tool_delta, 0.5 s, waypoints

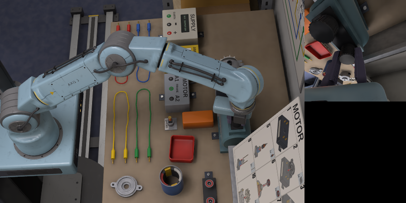R 110 1291 720, 1 100 -1, 96 -1 -27, 27. Camera 1434, -10 84 53, 99 11 0

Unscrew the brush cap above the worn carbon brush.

R512492501501500371488
